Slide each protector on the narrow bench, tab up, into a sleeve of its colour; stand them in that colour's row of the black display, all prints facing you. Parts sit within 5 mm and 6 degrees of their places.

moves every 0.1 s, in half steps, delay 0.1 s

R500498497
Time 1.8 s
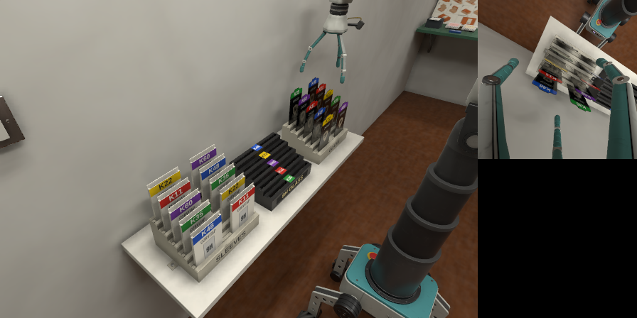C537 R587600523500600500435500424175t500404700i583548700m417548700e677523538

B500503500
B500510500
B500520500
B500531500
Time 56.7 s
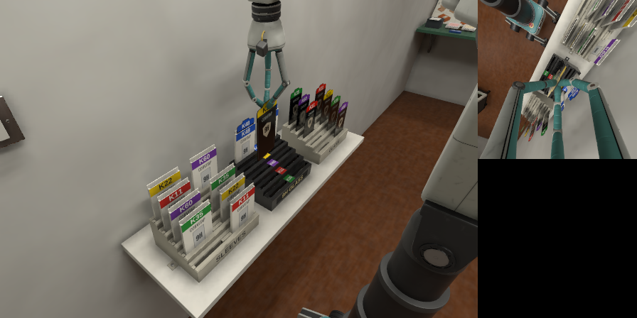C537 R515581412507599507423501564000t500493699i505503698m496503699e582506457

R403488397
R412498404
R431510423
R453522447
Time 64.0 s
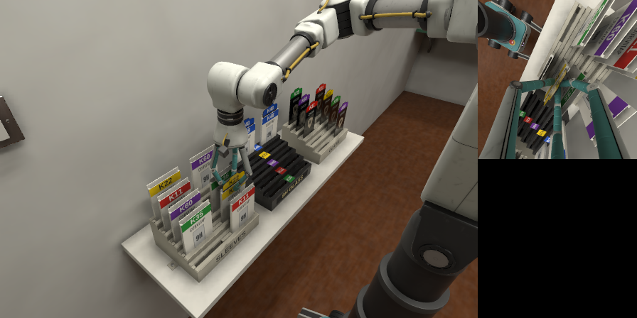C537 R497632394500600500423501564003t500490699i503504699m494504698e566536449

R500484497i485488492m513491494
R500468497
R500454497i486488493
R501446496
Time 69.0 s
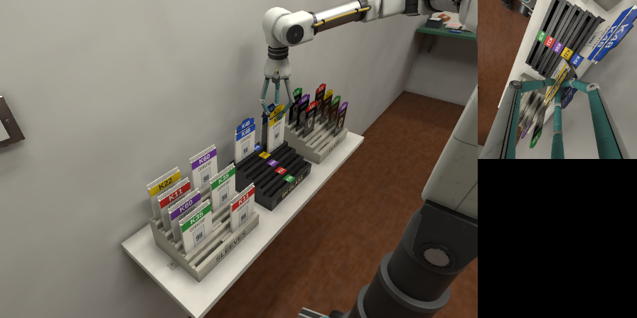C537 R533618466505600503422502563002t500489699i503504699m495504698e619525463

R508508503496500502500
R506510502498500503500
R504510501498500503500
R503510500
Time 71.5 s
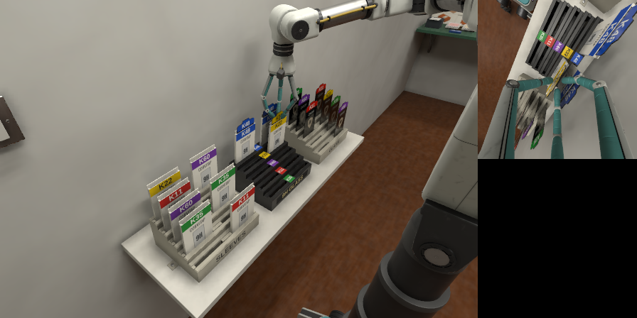C537 R535612468501600501422500563021t500483699i514509699m485508699e625521463

R584438578
R599464595497502498500
R605484599
R606496602497502498500
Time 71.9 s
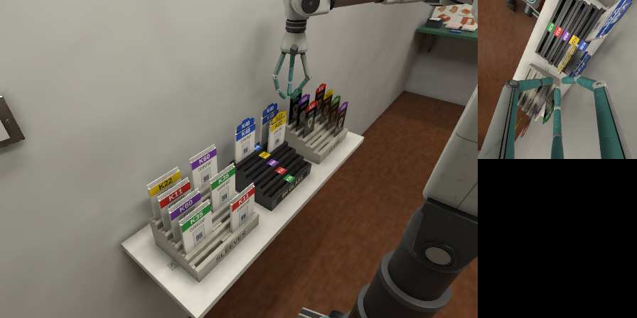C537 R550602482502600499423502563021t500483699i514509699m485508699e637519461

R606504602
R607508603
R609510602498500499500
R609514602
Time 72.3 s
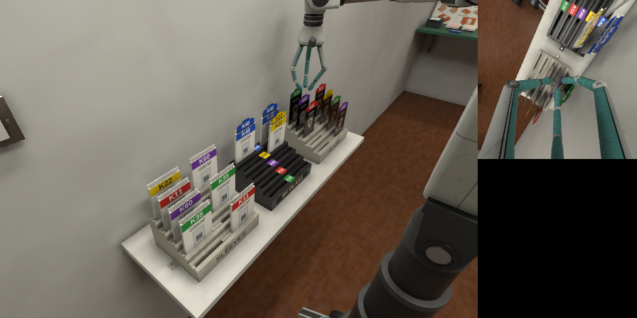C537 R565603497502600498423503564021t500483699i514509699m485508699e646520458

R607516601500502497500e522498494
R604522598
R595528589
R582534577501500498500
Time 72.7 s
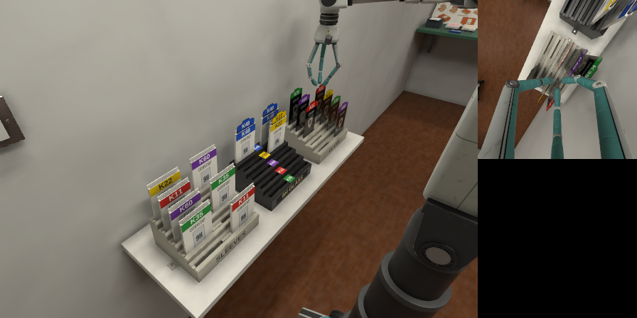C537 R581607514503600497424505564021t500483699i514509699m485508699e649520457

R560538553
R538534533
R518524513
hold
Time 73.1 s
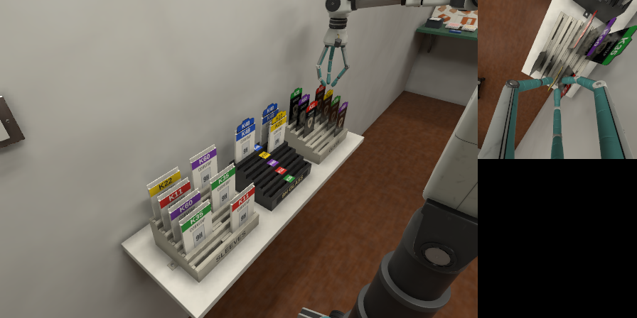C537 R591613523504600496423505564021t500483699i514509699m485508699e649521457

hold
hold
hold
hold
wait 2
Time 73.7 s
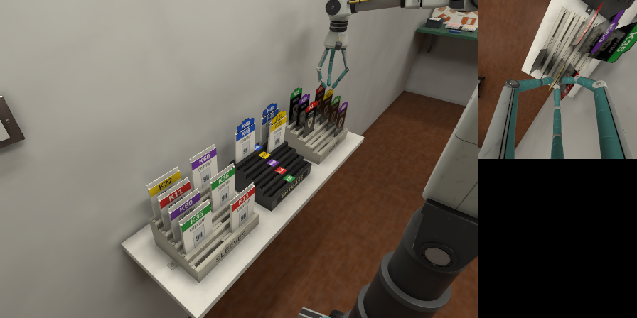C537 R591614524504600497423505564021t500483699i514509699m485508699e649521457

hold
R500512497
R500528497
R501538496
R501538496t500502500i498498500m502499500
R504526495500500500500t500504500i496497500m504498500
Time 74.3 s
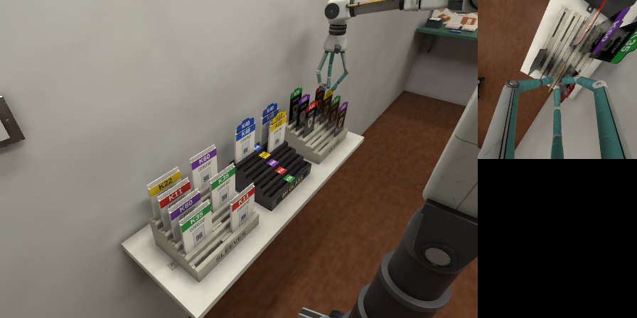C537 R591619524504600497423505564021t500483699i514509699m485508699e648523457

R504514495t500504500m504498500
R505504494502500501500t500504500i496498500m504498500
R506500489504500505500t500504500i496498500m504498500
Rt500504500i496498500m504498500
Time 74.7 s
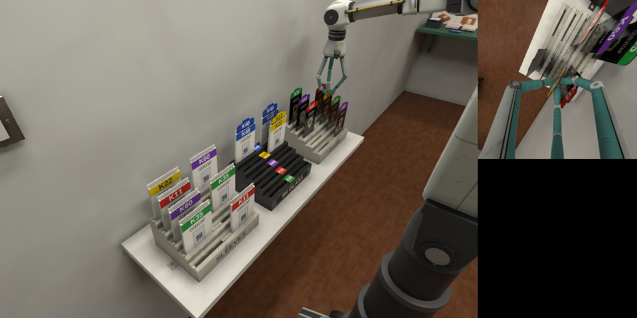C537 R592622523504600497423505564010t500489699i510506699m490506699e648523457

R504496491t500504500i496498500m504498500
Rt500504500i496497500m504497500
Rt500499500i496497500m500499500
Rt500503499i497498499m503498499
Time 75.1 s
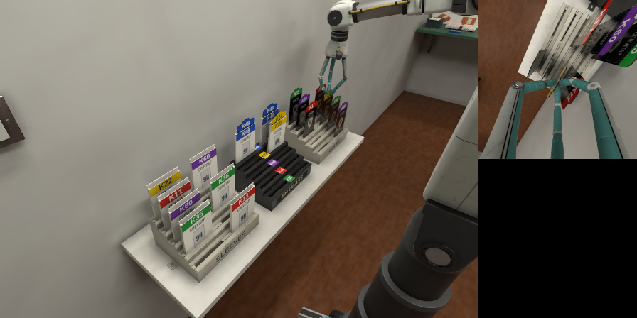C537 R592622523502600498423502564002t500492700i506504700m494504700e650523456

Rt500509497i492495496m510494496
R502490497t500514495i486491492m516491492
R502478497t500514494i483489491m517489491
R500462497
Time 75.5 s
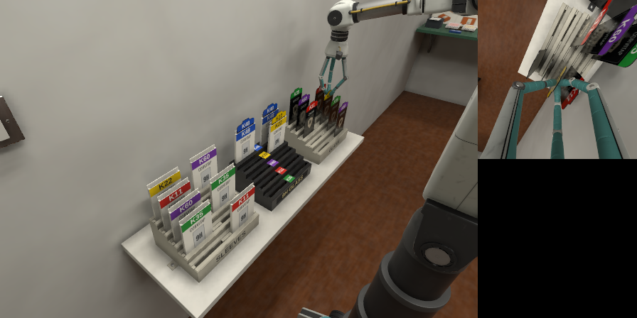C537 R592621523502600498423503564000t500493699i504503699m495503699e650523456

R500450497t500513495i484490492m517490492
R500436497
R500422497
R499402494
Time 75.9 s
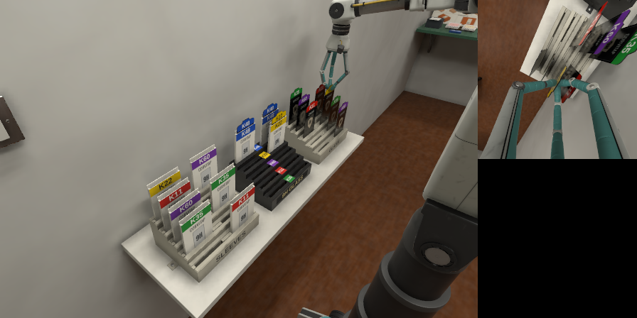C537 R592612523502600498423502564000t500493699i504503699m496503699e652521455

R499378494e506474499
R496362489
R491352486501500498500
R479354474
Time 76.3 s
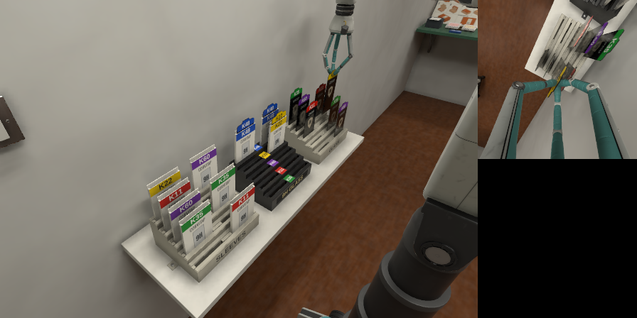C537 R592595522501600499423502564000t500493699i504503699m496503699e654517455

R468356463
R451368448
R436382432501500498500e477472508
R421406418e473472510
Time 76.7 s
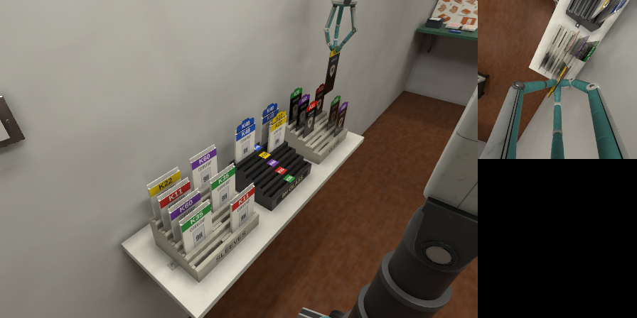C537 R585571515502600500423502564000t500493699i504503699m496503699e652513455

R408428406501500498500
R400452397501500498500
R396474392501500498500
R395490391501500498500
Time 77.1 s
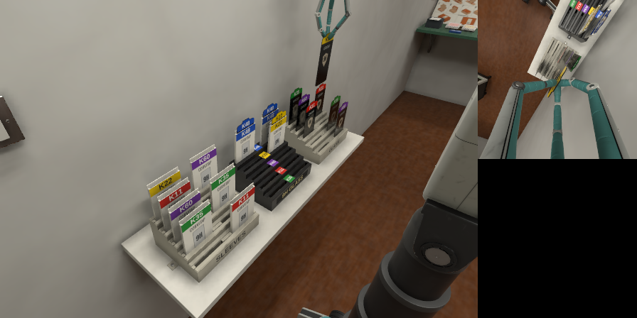C537 R570562500503600501423502564000t500493699i504503699m496503699e647510457

R394498388501500498500
R393500389501500498500e441482515
R394500388501500498500
R393500389503500500500
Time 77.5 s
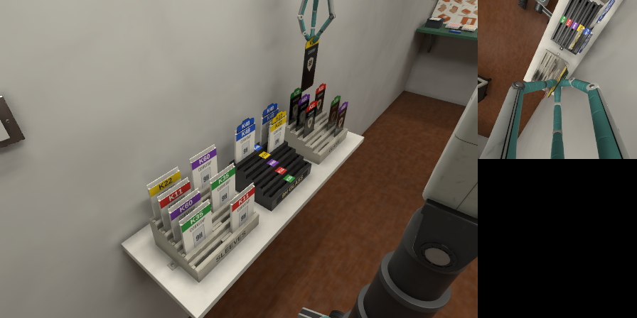C537 R553562483504600502423502564000t500493699i504503699m496503699e637507460

R394502388
R394504388503500500500
R394504388
R393502389e399482504
